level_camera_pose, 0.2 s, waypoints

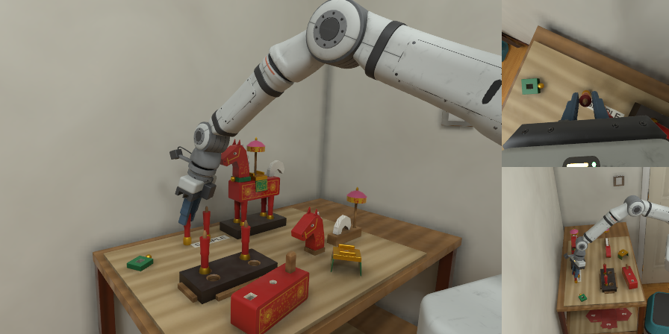R -160 275 788, -30 95 12, 36 0 93, 24. Camera 1177, 0 17 99, 100 -2 0
R460569447470595512536500593024

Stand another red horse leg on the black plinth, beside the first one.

R460570447470595512536500593023
